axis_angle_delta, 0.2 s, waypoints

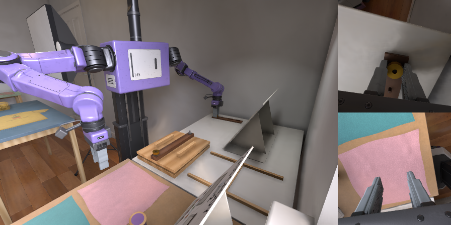R 358 -371 912, 0 0 -100, -100 0 0, 46. L 214 557 803, 0 0 -100, -19 98 0, 29. Base. Camera 873 -507 1239, -71 63 -32, 67 74 -3

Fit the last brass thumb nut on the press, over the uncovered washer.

right position: 0.0 0.2 0.0; rotation: 0.00 0.00 1.00 1.3
left position: 0.0 0.0 0.3; rotation: -0.01 0.10 -0.99 0.5; gripper: 0.1
base: 0.0 0.0 0.0
